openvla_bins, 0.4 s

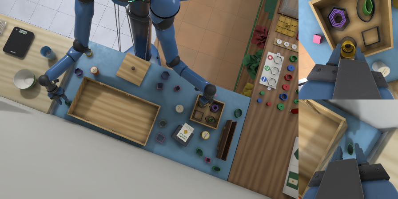R -624 15 1302, 16 60 78, -95 31 -4, 39. L 410 20 1305, 16 34 93, -77 63 -10, 43. Base. Camera 1371, 0 -15 -99

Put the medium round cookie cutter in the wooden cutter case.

127 131 153 128 127 130 107 126 131 147 128 130 128 91 128 128 128
